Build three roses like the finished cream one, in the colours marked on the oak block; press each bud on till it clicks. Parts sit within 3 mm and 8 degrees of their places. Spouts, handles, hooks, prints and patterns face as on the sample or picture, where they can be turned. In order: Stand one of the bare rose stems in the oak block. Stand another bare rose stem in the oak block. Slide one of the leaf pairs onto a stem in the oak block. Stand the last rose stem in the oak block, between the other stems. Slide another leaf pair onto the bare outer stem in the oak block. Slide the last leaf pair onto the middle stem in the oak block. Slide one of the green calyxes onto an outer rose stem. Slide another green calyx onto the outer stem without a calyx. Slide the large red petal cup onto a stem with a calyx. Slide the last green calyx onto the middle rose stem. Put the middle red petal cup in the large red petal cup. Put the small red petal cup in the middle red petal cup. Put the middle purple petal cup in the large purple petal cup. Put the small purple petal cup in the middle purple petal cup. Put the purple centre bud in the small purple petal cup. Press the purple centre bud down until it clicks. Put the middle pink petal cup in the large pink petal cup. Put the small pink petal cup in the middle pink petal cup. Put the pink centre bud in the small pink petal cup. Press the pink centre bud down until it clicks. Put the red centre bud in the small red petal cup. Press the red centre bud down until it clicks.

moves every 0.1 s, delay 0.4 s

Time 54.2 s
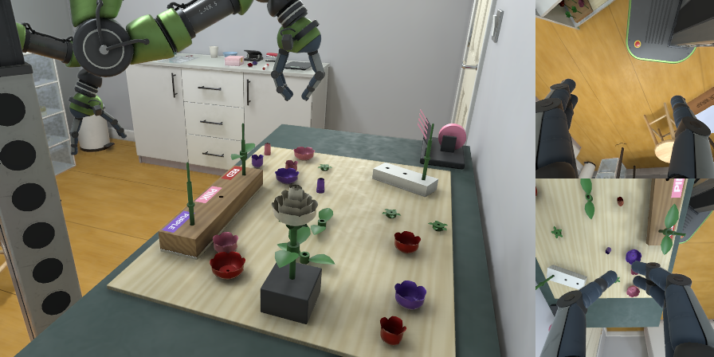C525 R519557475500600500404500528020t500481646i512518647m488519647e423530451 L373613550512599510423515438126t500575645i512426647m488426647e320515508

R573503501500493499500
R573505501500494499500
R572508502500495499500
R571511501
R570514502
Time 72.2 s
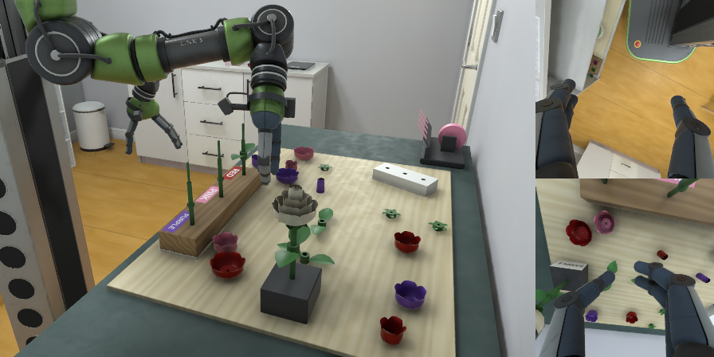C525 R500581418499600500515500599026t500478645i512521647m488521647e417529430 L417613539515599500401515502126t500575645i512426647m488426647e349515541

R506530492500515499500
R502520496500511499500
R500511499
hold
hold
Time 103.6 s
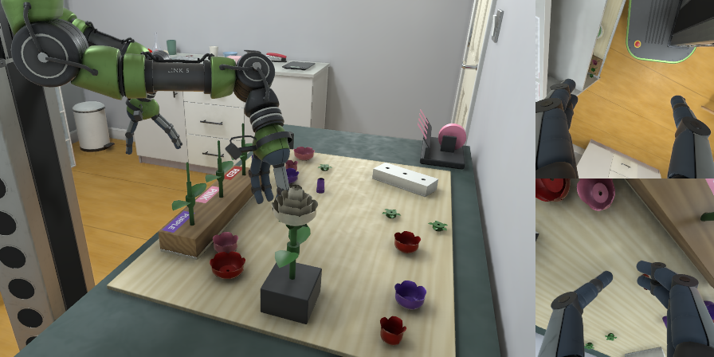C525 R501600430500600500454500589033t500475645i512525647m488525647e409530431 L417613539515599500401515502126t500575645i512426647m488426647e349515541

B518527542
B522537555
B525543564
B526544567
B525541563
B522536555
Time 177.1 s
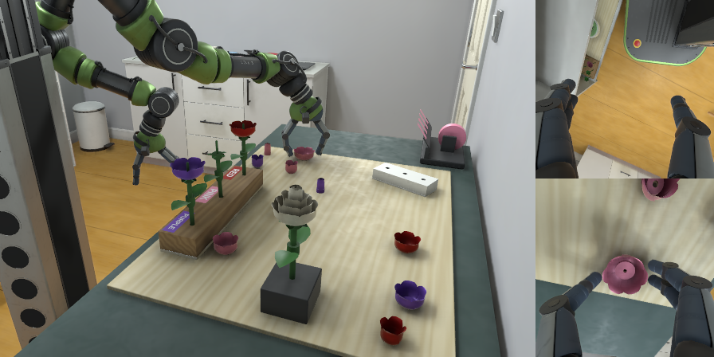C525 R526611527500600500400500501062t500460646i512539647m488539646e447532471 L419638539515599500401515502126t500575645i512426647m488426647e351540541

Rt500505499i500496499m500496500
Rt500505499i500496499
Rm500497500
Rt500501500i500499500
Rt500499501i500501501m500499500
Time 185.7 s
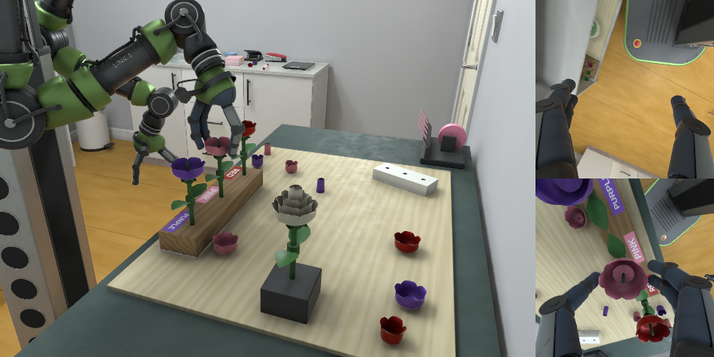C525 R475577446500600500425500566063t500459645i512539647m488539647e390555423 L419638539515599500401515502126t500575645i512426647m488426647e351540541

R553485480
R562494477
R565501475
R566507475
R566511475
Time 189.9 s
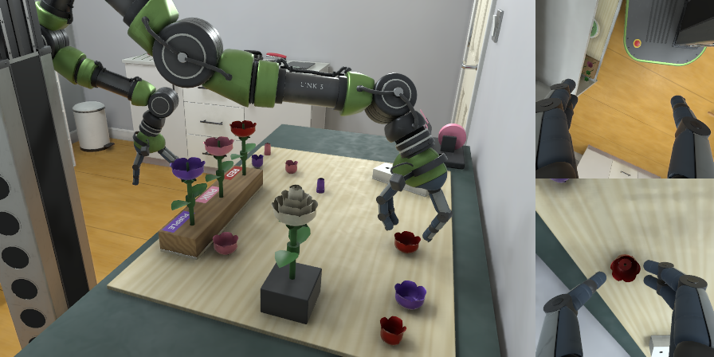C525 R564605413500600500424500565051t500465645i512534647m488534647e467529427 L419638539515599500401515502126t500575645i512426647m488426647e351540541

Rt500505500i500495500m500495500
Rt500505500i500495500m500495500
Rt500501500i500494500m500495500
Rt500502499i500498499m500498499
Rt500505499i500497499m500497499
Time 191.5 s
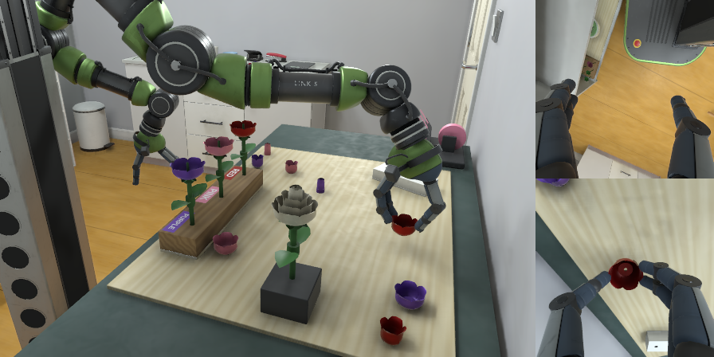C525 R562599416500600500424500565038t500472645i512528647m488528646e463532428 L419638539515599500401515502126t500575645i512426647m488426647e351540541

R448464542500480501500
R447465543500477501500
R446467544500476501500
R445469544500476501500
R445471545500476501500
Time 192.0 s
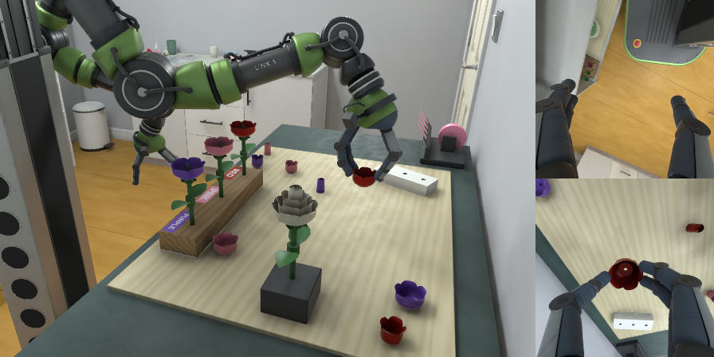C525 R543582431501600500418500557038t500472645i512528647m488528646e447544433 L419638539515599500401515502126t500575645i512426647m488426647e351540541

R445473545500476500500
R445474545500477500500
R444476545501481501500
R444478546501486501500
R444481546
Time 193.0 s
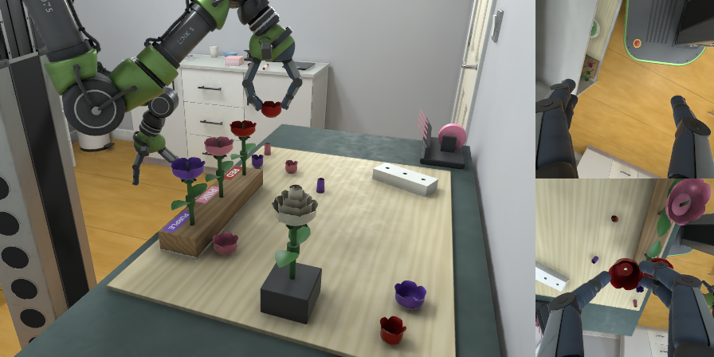C525 R500560468501600500400501506038t500472645i512528647m488528646e419553437 L419638539515599500401515502126t500575645i512426647m488426647e351540541

R492505505
hold
hold
hold
hold
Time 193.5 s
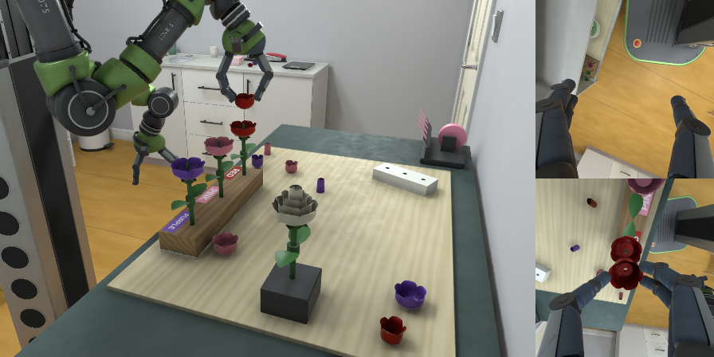C525 R487559478500600500400500505038t500472645i512528647m488528646e414554438 L419638539515599500401515502126t500575645i512426647m488426647e351540541

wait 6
R500500500
hold
hold
hold
R499503497
R499507494
R499511489
R499513485
R499513487
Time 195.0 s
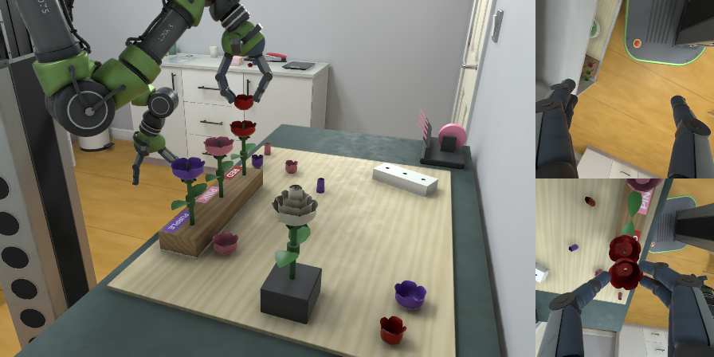C525 R487560479500600500400500505038t500472645i512528647m488528646e413554438 L419638539515599500401515502126t500575645i512426647m488426647e351540541

R499512491
R500510497
R499510499
R499511500
R499512499
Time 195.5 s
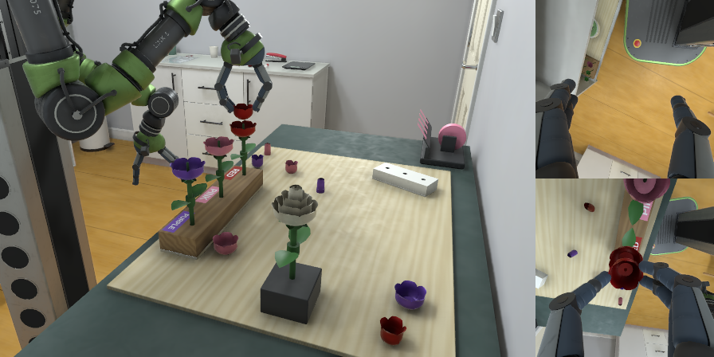C525 R487565474500600500400500505038t500472645i512528647m488528646e410555435 L419638539515599500401515502126t500575645i512426647m488426647e351540541

R499513499
R499512499
R499509499
hold
hold
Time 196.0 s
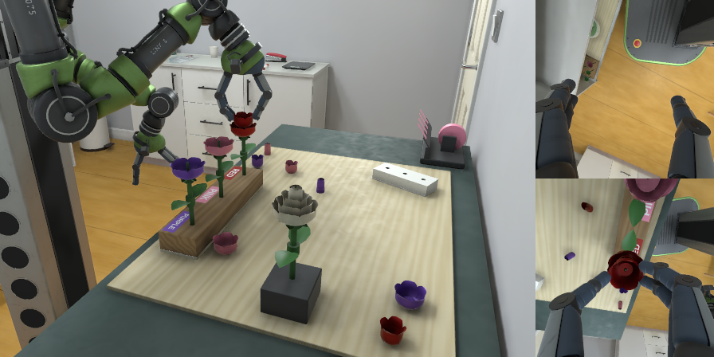C525 R486569474500600500400500505038t500472645i512528647m488528646e407555433 L419638539515599500401515502126t500575645i512426647m488426647e351540541

hold
hold
Rm500497500
Rt500502500i500498500m500499500
Rt500499500i500501500m500500499
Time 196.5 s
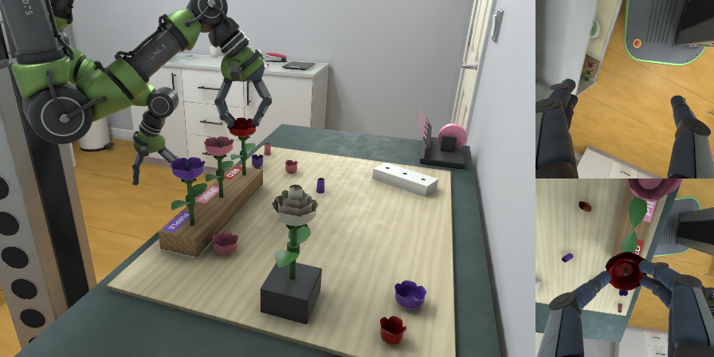C525 R486572474500600500400500505038t500472645i512528647m488527646e405555432 L419638539515599500401515502126t500575645i512426647m488426647e351540541

Rt500498500i500502500m500501500
Rt500497500i500503500m500503500
Rt500497500i500503500m500504500
Rm500503500
Rt500498500m500501500
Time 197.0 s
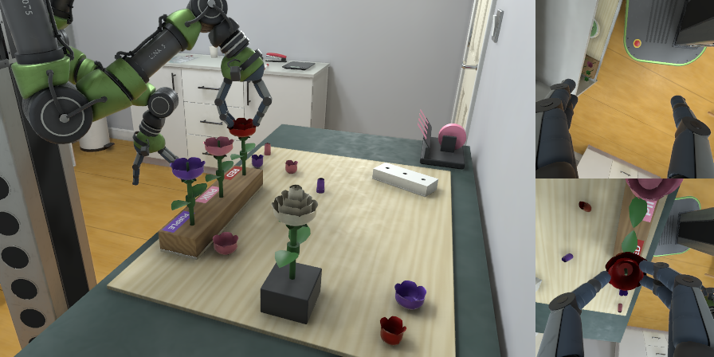C525 R486572474500600500400500505040t500471646i512528647m488528646e405555432 L419638539515599500401515502126t500575645i512426647m488426647e351540541

hold
R500496500
R499490500t500501500i500499500
R503485494500503500500
R508481483500507500500t500505499i500496499m500497500
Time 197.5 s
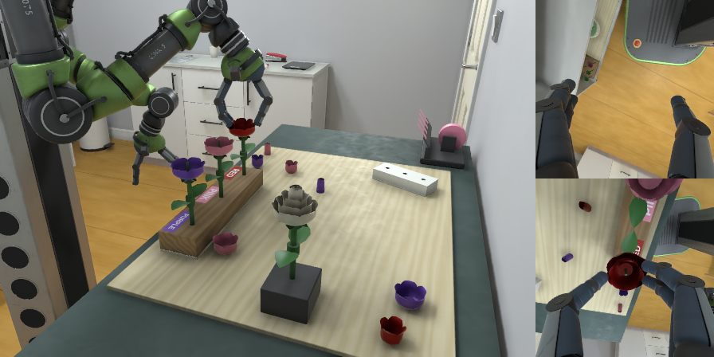C525 R486572474500600500400500505047t500468646i512531647m488532646e405555432 L419638539515599500401515502126t500575645i512426647m488426647e351540541

R515483468500513500500t500504500i500496500m500496500
R521486455500517500500i500498500m500498500
R526491445499520500500t500504500i500497500m500497500
R528495439499522500500t500501500i500499500m500499500
R529498437499522500500t500504499i500496499m500496499
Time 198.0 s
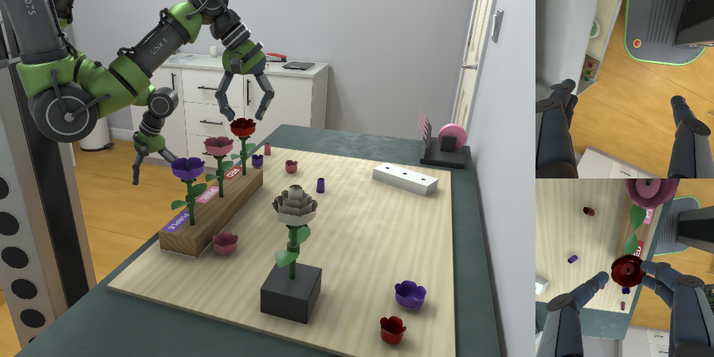C525 R488567471500600500400500510042t500470645i512529646m488530646e407555433 L419638539515599500401515502126t500575645i512426647m488426647e351540541

R530500436500523500500t500499500i500500501m500499500
R530502436499523500500i500501500
R530504436499523500500
R530505436499522499500
R530507436499522499500
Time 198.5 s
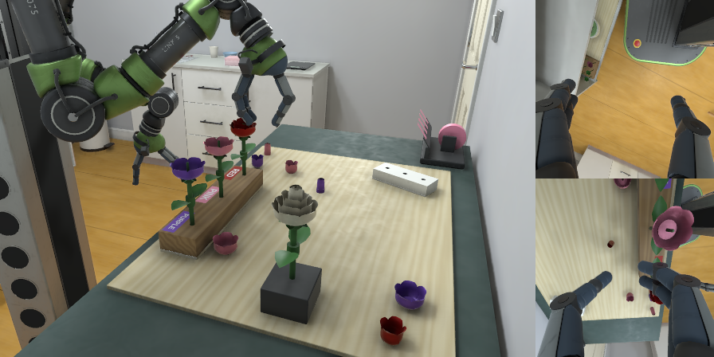C525 R499564448500600500407499538034t500474645i512526646m488526646e413555433 L419638539515599500401515502126t500575645i512426647m488426647e351540541

R529508437499523499500
R529510437499523500500
R529511437499523500500
R530513438499522500500
R529515438499523499500
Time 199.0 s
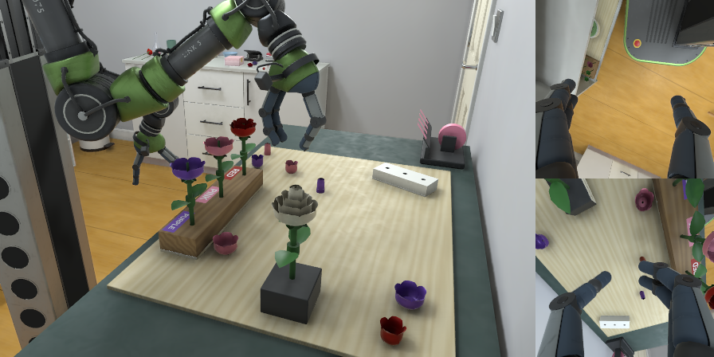C525 R511567422500600501424499565037t500473645i512527646m488527646e422553430 L419638539515599500401515502126t500575645i512426647m488426647e351540541

R529516439499523499500
R528519439500523499500
R528521440500522500500
R527525441499522500500
R527528443499522499500
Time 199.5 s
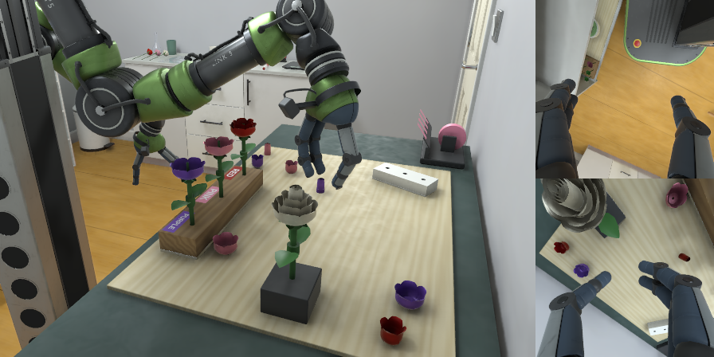C525 R523572396499600500449499586037t500473645i512527646m488527646e435549424 L419638539515599500401515502126t500575645i512426647m488426647e351540541

R525533447499523499500
R523538450499522499500
R519541459499521499500
R514542469499518499500
R509537481499515499500
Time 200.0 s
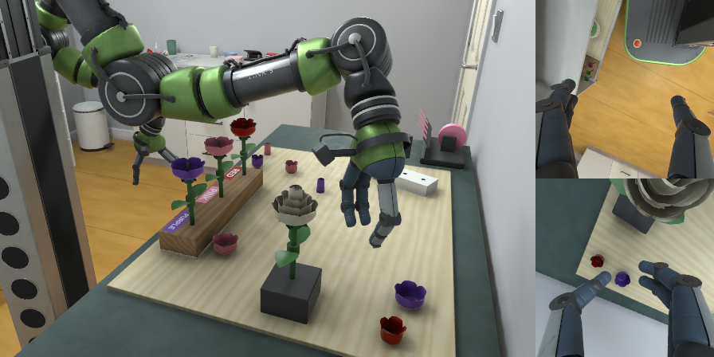C525 R535582372499600501479499598037t500473645i512527646m488527646e449541415 L419638539515599500401515502126t500575645i512426647m488426647e351540541

R504530490499511500500
R501519496500507500500
R500510500
R499503501500502499500
hold
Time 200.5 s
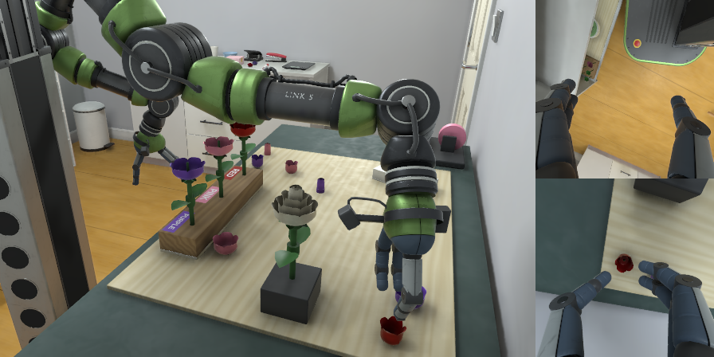C525 R542599357500600500505500600037t500473645i512527646m488527646e462529406 L419638539515599500401515502126t500575645i512426647m488426647e351540541

hold
hold
hold
hold
hold
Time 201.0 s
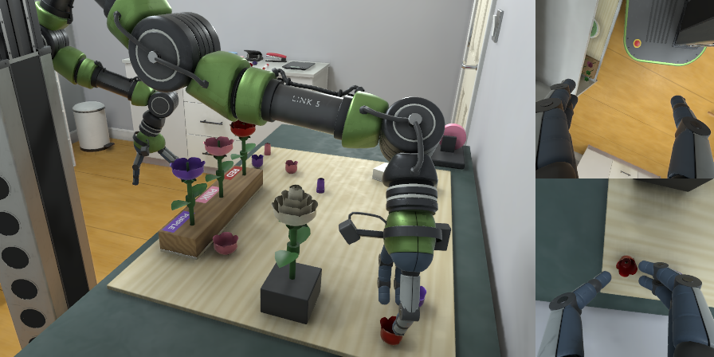C525 R542602357500600500510500599037t500473645i512527646m488527646e466525404 L419638539515599500401515502126t500575645i512426647m488426647e351540541

hold
R499498501
hold
hold
R499499501
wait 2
R499502501
R499505501
R499511501
R499515501
R499514501
R500510501t500504500i500496500m500497500
R499506501m500496500
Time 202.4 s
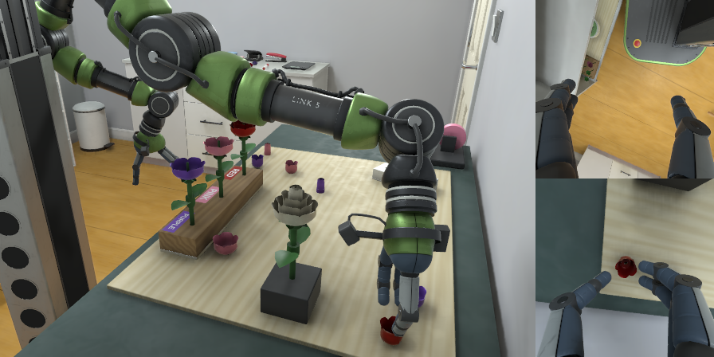C525 R542604357500600500510500599037t500473645i512527646m488527646e466525404 L419638539515599500401515502126t500575645i512426647m488426647e351540541

R499503501t500505500i500496500m500496500
Rt500504500i500496500m500496500
Rt500504500i500496500m500496500
R499499500t500499500i500501500m500496500
Rt500503499i500499500m500499500
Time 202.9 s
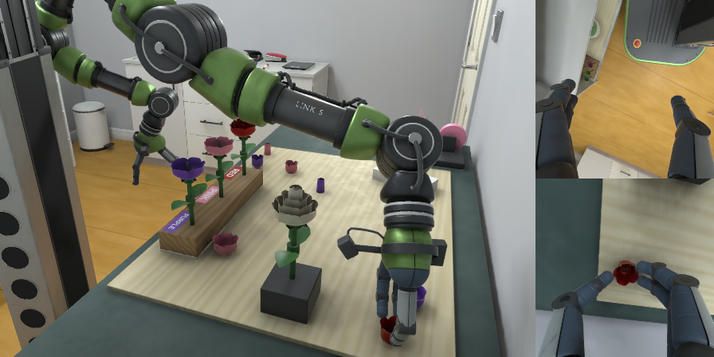C525 R542609357500600500510500599031t500476645i512524646m488524646e468522403 L419638539515599500401515502126t500575645i512426647m488426647e351540541

Rt500505498i500497499m500499499
Rt500504499i500498499
R499496501i500498499m500498499
R499490501500499500500
R498479503500496500500
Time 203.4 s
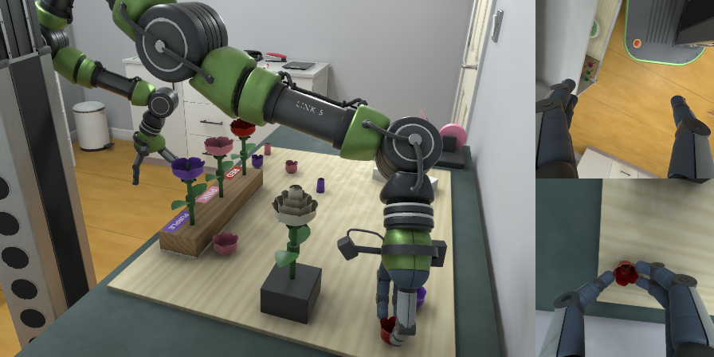C525 R542609357500600500510500599027t500478645i512523647m488522647e469522403 L419638539515599500401515502126t500575645i512426647m488426647e351540541

R496467507500491500500
R492457515500485500500
R486449526500480500500
R480447537500477500500i500497500
R476448546500476500500t500504499m500497499
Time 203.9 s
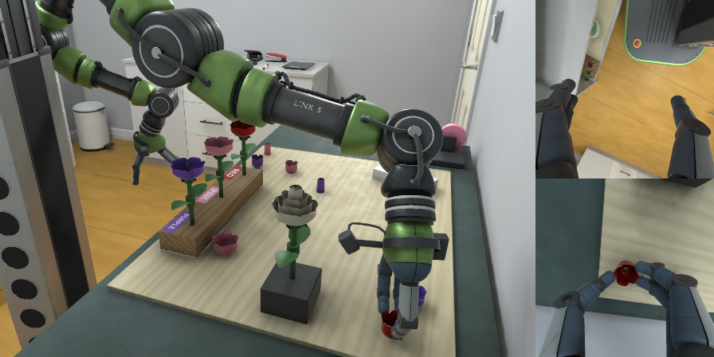C525 R542605357500600500508500600027t500478645i512523646m488522646e467524404 L419638539515599500401515502126t500575645i512426647m488426647e351540541

R474452552500475500500
R472456556500474500500
R471460559500474501500
R470464560500474501500
R470466561500475501500
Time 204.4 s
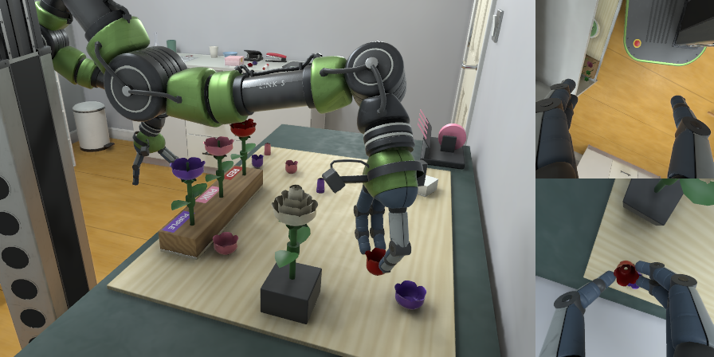C525 R537585370500600500480500598027t500479645i512523647m488522646e453539412 L419638539515599500401515502126t500575645i512426647m488426647e351540541

R469469562500474501500
R469471564500474500500
R469474564501474500500
R469476565501475500500
R468477565501475501500
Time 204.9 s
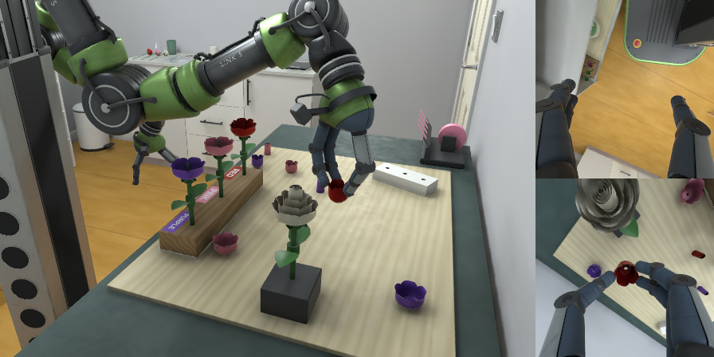C525 R525570393500600499447501584026t500479645i512523647m488522646e439548422 L419638539515599500401515502126t500575645i512426647m488426647e351540541

R468479566501474501500
R468481566500474501500
R468483567501474501500
R468485567501475501500
R467488567501475501500
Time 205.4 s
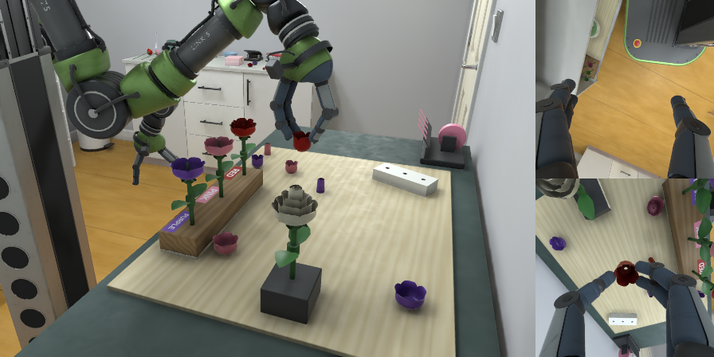C525 R513559420500600499420501560026t500479645i512523647m488522646e428552429 L419638539515599500401515502126t500575645i512426647m488426647e351540541

R467490568501475500500
R467494568501474500500
R468498568501474500500
R470505563501476501500
R473512555500479501500
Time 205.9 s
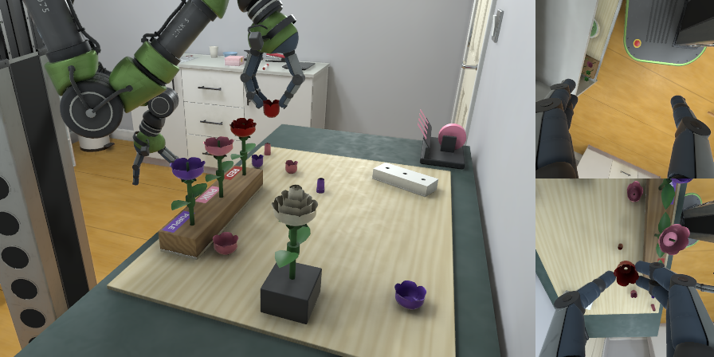C525 R500553447500600499404500528026t500479645i512523647m488522646e421553434 L419638539515599500401515502126t500575645i512426647m488426647e351540541

R479517542501483501500
R487520527501487500500
R493517514501491500500
hold
Ri500496499m500497500
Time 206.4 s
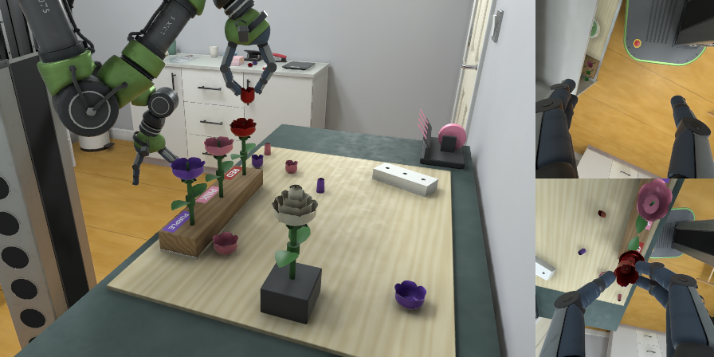C525 R489554472500600499400500495026t500479645i512523647m488522646e416554437 L419638539515599500401515502126t500575645i512426647m488426647e351540541

hold
hold
R499500500
hold
hold
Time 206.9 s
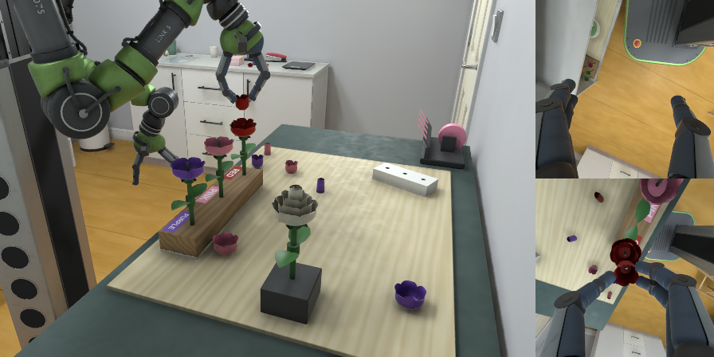C525 R486559477500600500401500485026t500479645i512522647m488522646e412555436 L419638539515599500401515502126t500575645i512426647m488426647e351540541

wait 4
R500500499
hold
hold
hold
R500504497
R500508495
R500512492
R500515490
R501514491
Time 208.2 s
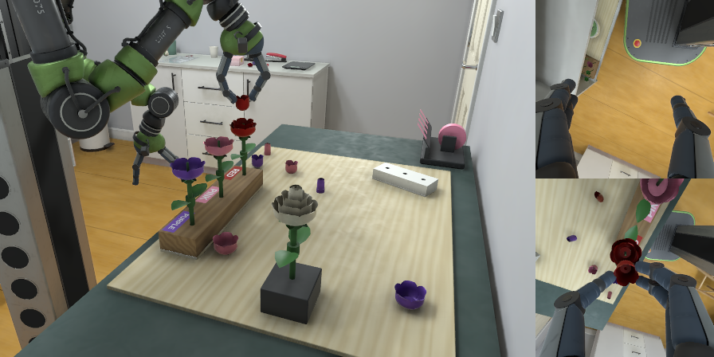C525 R486559477500600500401500485026t500479645i512522647m488522647e412555436 L419638539515599500401515502126t500575645i512426647m488426647e351540541

R500512495
R500510498
R499509499
R499510500
R499510500
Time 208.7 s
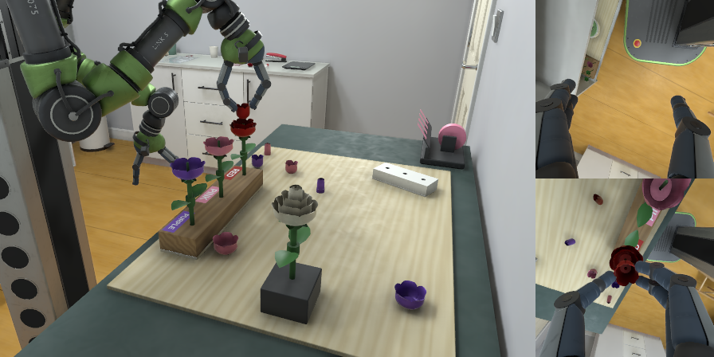C525 R487564475500600500401500485026t500479645i512522647m488522647e408555433 L419638539515599500401515502126t500575645i512426647m488426647e351540541

hold
hold
hold
hold
Rt500501500i500498500m500498500
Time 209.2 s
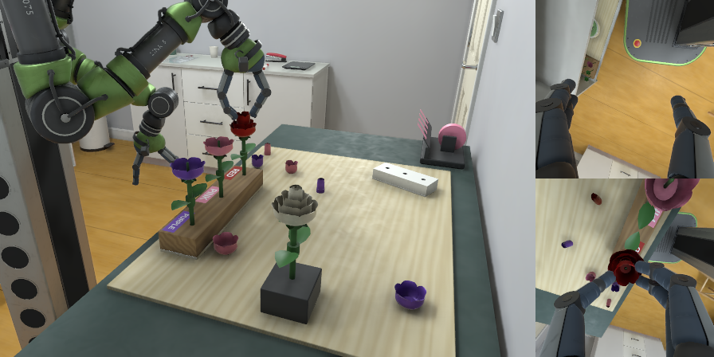C525 R487568474500600500401500485026t500479645i512522647m488522647e406555432 L419638539515599500401515502126t500575645i512426647m488426647e351540541

Rt500499500i500499500m500499500
Rt500499500i500502500m500502500
Rt500498500i500503500m500503500
Rt500498500i500503500m500503500
Rt500498500
Rt500498500
hold
R499497499t500499500
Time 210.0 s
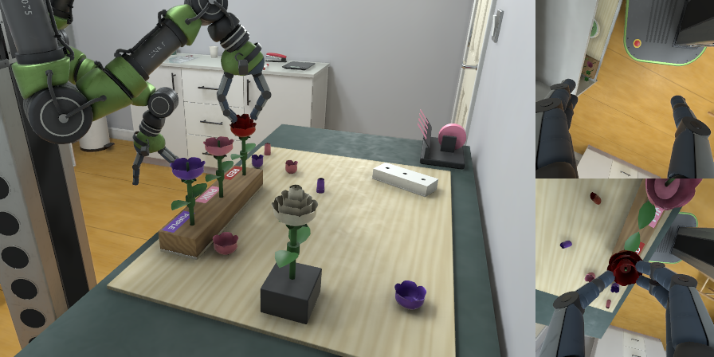C525 R487569474500600500401500485030t500477645i512524647m488523647e406555432 L419638539515599500401515502126t500575645i512426647m488426647e351540541

R499491499t500499500
R502484496500501500500t500492500i500507500m500508500
R507477489500503500500t500491500i500508500
R515477477500507500500
R525482463500511500500
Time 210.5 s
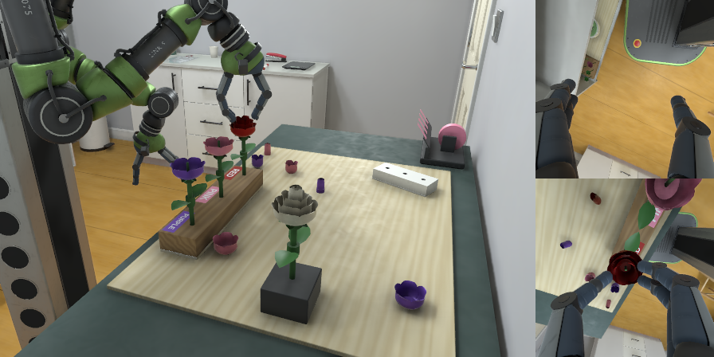C525 R486569474500600500401500485034t500474645i512526647m488525647e406555432 L419638539515599500401515502126t500575645i512426647m488426647e351540541

R533492453500514500500
R537501446500516500500
R539508443500516500500
R539512442499516500500
R539515443499515500500
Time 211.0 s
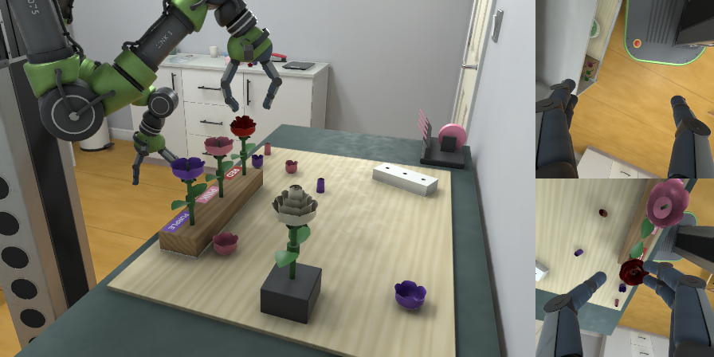C525 R492561466500600500400500493051t500465645i512533647m488533647e411555434 L419638539515599500401515502126t500575645i512426647m488426647e351540541

R538518444499514499500
R538519444499513499500
R537521444499513499500
R538522444499512499500
R537523445500511499500
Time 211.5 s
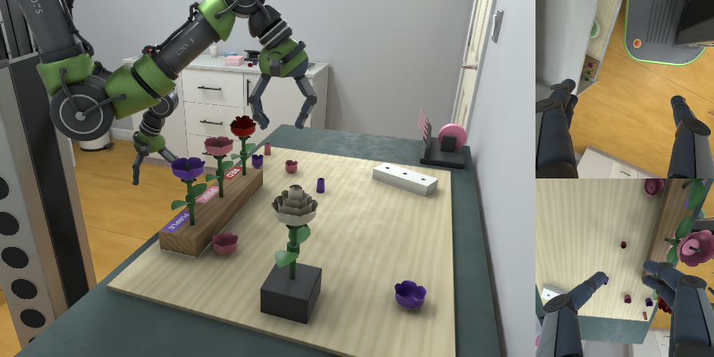C525 R508565443499600500401499515051t500465645i512534647m488533647e418554432 L419638539515599500401515502126t500575645i512426647m488426647e351540541

R537524445500510499500
R537525446500509499500
R537526446499508500500
R537527447499508500500
R536528447499507499500
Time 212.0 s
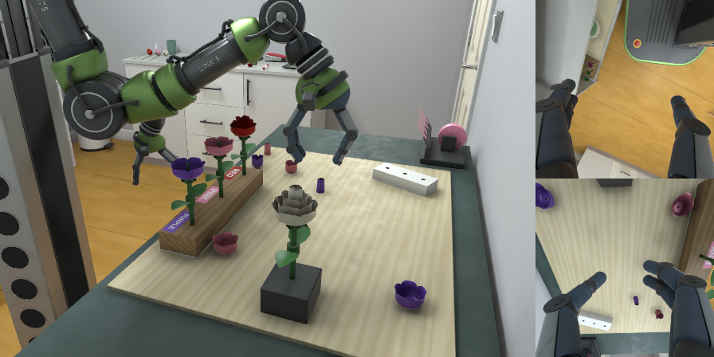C525 R524574421500600500405499532051t500465645i512534647m488533647e427552429 L419638539515599500401515502126t500575645i512426647m488426647e351540541

R536529448499507499500
R535530449499506499500
R534531450499506499500
R531531455
R526530462500504499500
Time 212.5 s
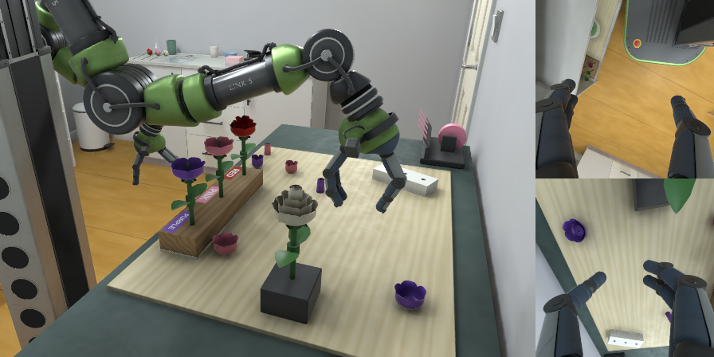C525 R539585398499600500410499543051t500465645i512534647m488533647e439547422 L419638539515599500401515502126t500575645i512426647m488426647e351540541

R520526471
R513521482
R507515490
R502508497499500499500
hold
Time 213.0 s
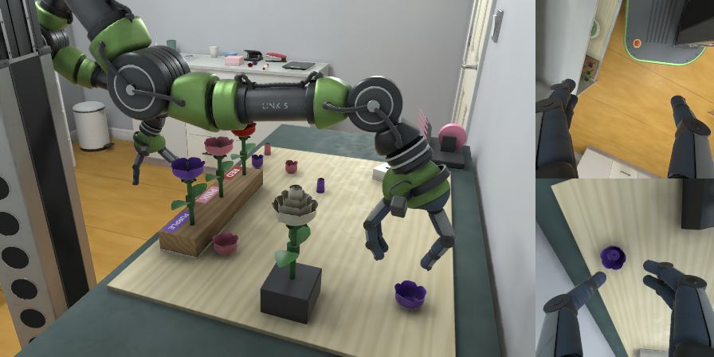C525 R552598379499600501413499549051t500465645i512534647m488533647e453539413 L419638539515599500401515502126t500575645i512426647m488426647e351540541

hold
hold
hold
hold
hold
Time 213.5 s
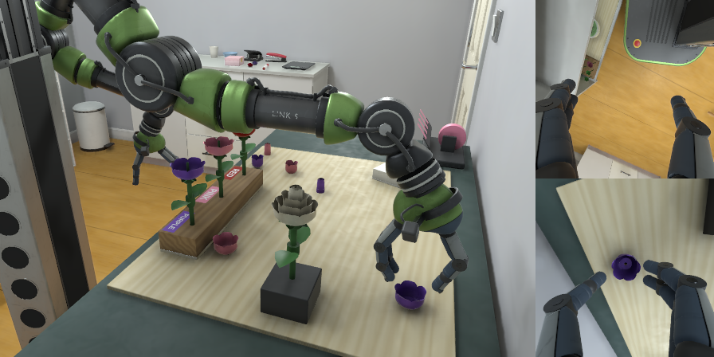C525 R554603375500600500413500550051t500465645i512534647m488533647e458534410 L419638539515599500401515502126t500575645i512426647m488426647e351540541

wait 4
R500501501
R500505501
R500511501
R500515501
R499515501
R499511501t500504500i500495499m500495499
R499507501t500505500
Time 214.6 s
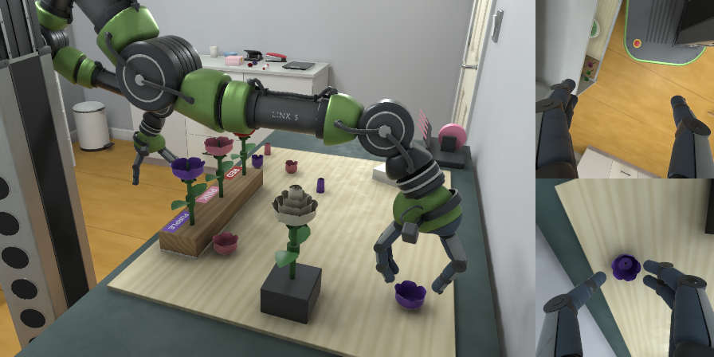C525 R555604376500600500413500550051t500465645i512534647m488533647e458534411 L419638539515599500401515502126t500575645i512426647m488426647e351540541

Rt500505500i500495500m500495500
Rt500505500i500496500m500496500
Rt500505500i500496500m500496500
Rt500499500i500495500m500495500
Rt500503500i500498500m500498500
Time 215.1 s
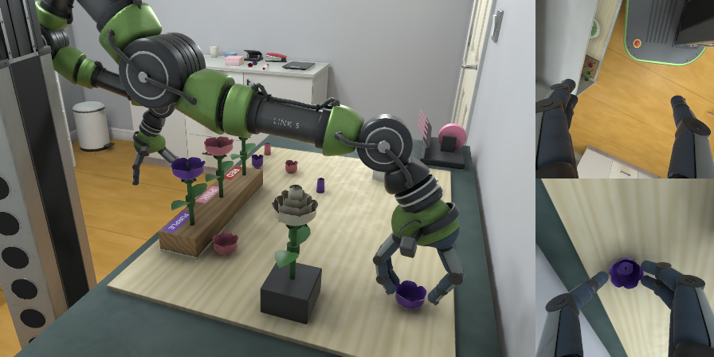C525 R555609376500600500413500550044t500469645i512530646m488529646e459533410 L419638539515599500401515502126t500575645i512426647m488426647e351540541

Rt500505498i500498499m500498499
hold
R499498500t500506499i500497499m500497499 L499498500
R499492500i500496499m500496499e501492500 L499492500e500493500
R499483500t500504500e501483500 L499484500e501484500
R499474500e501475500 L499475501e500476500
